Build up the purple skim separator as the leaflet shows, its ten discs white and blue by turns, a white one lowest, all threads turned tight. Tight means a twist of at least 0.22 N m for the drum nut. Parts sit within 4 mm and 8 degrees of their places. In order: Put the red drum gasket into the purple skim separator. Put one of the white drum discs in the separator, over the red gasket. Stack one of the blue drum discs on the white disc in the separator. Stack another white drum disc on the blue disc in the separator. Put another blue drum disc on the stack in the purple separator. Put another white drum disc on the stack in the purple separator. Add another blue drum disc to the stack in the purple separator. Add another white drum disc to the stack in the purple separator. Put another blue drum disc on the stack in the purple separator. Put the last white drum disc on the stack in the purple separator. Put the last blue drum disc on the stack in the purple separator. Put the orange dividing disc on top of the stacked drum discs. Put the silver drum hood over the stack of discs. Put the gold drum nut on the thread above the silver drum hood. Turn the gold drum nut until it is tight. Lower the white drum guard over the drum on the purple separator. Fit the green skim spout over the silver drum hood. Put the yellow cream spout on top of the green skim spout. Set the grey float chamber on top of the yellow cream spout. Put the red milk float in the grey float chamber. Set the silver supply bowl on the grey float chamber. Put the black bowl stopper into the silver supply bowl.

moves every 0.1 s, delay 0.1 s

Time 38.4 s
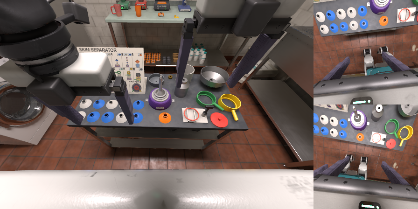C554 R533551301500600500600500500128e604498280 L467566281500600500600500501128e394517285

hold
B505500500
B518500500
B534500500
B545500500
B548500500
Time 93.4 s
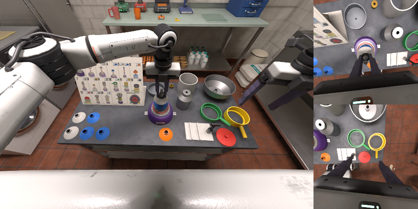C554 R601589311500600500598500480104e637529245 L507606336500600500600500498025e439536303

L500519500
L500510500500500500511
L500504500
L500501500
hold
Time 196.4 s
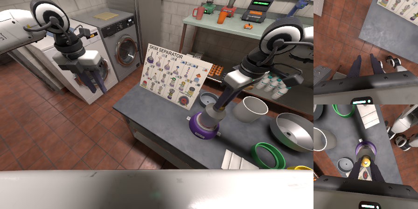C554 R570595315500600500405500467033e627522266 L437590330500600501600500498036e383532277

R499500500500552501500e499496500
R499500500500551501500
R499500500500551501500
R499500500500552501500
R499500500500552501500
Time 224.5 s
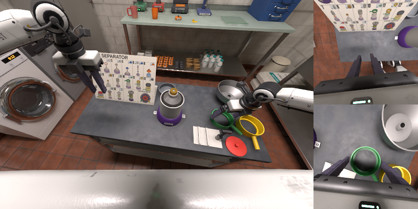C554 R599640325499598517600500507128e634540256 L437590330500600501600500498036e383532277

R500509500
R500505500500500500489
R500503500
hold
hold
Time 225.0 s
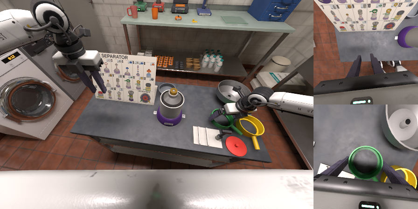C554 R600645325499599517600499506128e633542257 L437590330500600501600500498036e383532277

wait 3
R500500500500500500493
hold
hold
R500494500
R499485500e502492497
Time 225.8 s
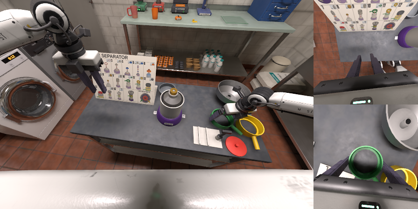C554 R600645325499598517600500506122e633542257 L437590330500600501600500498036e383532277

R497471501500502500500
R494460501500505500500
R488456501499510500500
R483457502499514500500
R479462503500516500500
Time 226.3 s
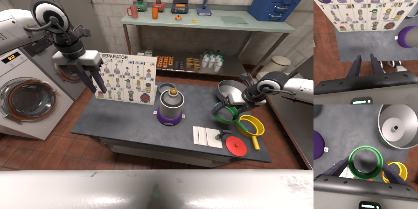C554 R595626326501598517600500495122e634537255 L437590330500600501600500498036e383532277

R478468503500517500500
R477472503500517500500
R477473503500517500500e491488518
R478474503500517500500
R477473503499517500500
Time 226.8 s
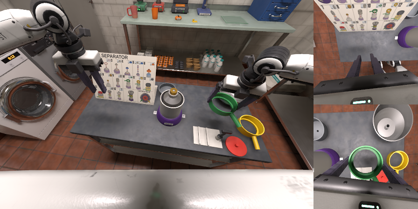C554 R583608327507598516593500463122e631531262 L437590330500600501600500498036e383532277

R477473503499517501500
R477474503500517501500
R476476503501517500500
R476478503500517500500
R475480503500517500500
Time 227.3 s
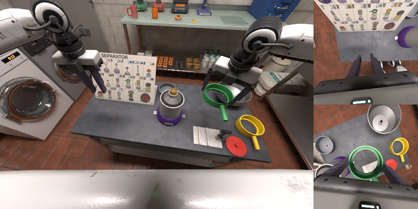C554 R570594329512598513576500435122e623525274 L437589330500600501600500498036e383532277

R474482503500517500500
R473484503500517500500e476485520
R472486503500517501500
R471488503500517501500
R471490504500517500500
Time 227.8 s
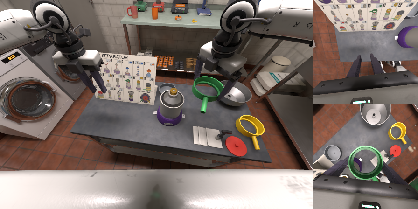C554 R555585330515599508550499413122e610518285 L437590330500600501600500498036e383532277

R470493504501517500500
R469495504501517500500
R468497503500517501500
R467498503500517501500
R466501504500517500500
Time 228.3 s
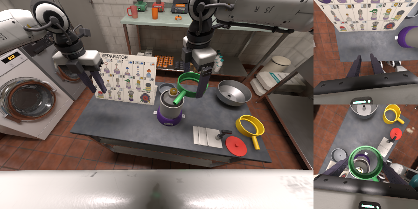C554 R539582332517599503521500402122e594515294 L437590330500600501600500498036e383532277

R467503504501516500500
R472504503501514500500
R479505502500511501500
R488506502500506501500
R495506501
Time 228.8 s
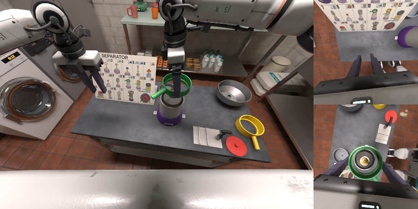C554 R523584334517599498492499400122e578516300 L437590330500600501600500498036e384532277

hold
R500501500500500500500
hold
hold
R500505500
R500512500
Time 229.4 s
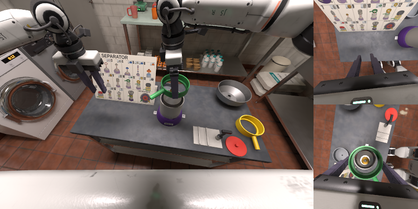C554 R522585334517599498491500400122e577517300 L437590330500600501600500498036e383532277

R500522500
R500529501
R500531501
R499527500e498509502
R500520500
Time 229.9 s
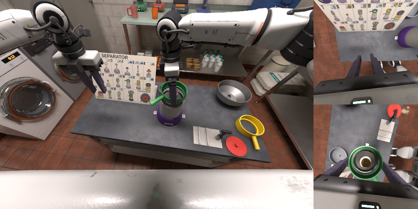C554 R522598334517598498491500400122e577523302 L437590330500600501600500498036e383532277

R500512500
R500507499
R500504500
R500502500
hold
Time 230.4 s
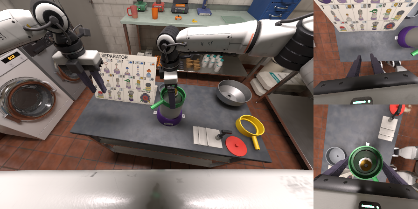C554 R522605334517599498491500400122e576525302 L437590330500600501600500498036e383532277

R500500500500500500500
hold
R500501500500500500510
hold
hold
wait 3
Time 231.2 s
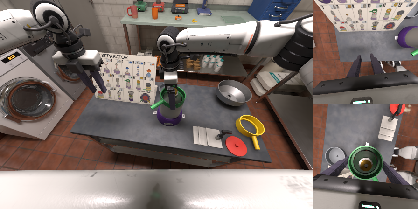C554 R522605334517599498491500400128e576525302 L437590330500600501600500498036e383532277

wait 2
R500498500
R500493500
R501486500
R505478499500499500500
R513473497500497500500
R528478495499493501500
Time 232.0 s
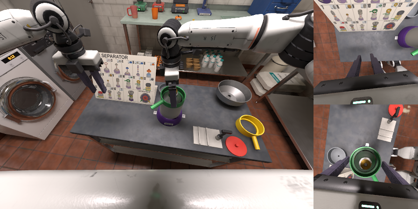C554 R523599334517599498492500400128e578522301 L437590330500600501600500498036e383532277

R541487492499490502500
R549493491499488502500
R552496490498487502500
R552499489498487502500
R552503489499487501500
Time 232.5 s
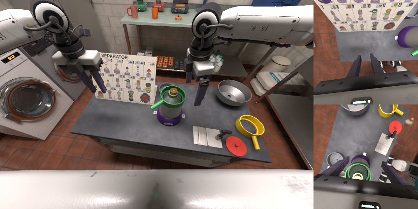C554 R542592331514599500509499400128e600520292 L437590330500600501600500498036e383532277

R551507490499487501500
R551509490498487502500e536508466
R550513490498487502500e533508464
R549515490499487501500
R549518490499487501500
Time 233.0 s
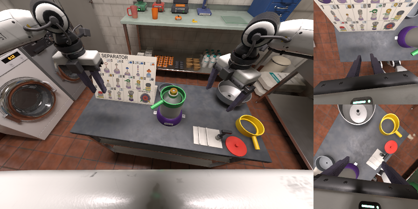C554 R571595325509600501534498406128e623525273 L437590330500600501600500498036e383532277

R549519490499487501500
R548520490499487502500
R548520490499487502500
R548520491499488501500
R548520490499488501500
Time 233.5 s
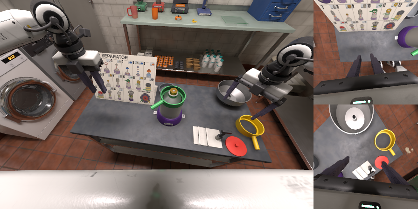C554 R598606319505600501557498418128e635532253 L437590330500600501600500498036e383532277

R548520490499487501500
R547521491499487502500
R544524491499488502500
R539527491500489501500
R526530495500493500500
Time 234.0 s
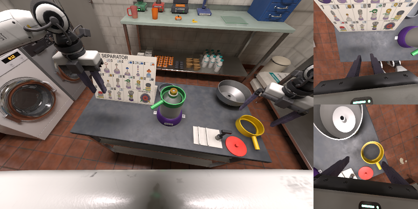C554 R625617314501600500575500433128e638536241 L437590330500600501600500498036e383532277

R513530498500497500500
R504522500
R501511500
R500504500
hold
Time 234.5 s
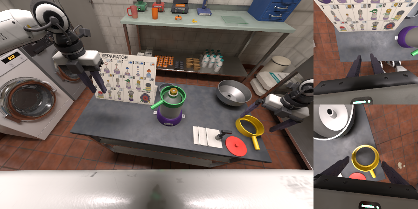C554 R635632312500600500580500440128e638538242 L437590330500600501600500498036e383532277

hold
hold
hold
R499504500
R499510501
R500517501
